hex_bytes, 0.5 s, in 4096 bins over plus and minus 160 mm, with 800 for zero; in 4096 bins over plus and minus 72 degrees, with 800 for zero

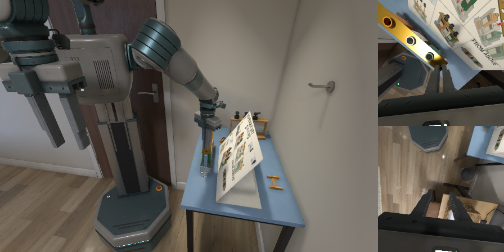R -265 213 324, 1 100 0, 99 -1 -14, 52. L 78 500 704, 0 100 0, 64 0 -77, 9. Base. Camera 1431, -1 48 88, 100 1 0

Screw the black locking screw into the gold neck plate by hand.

8008008008008008009818027FB87680A80A7FFFF1800800800
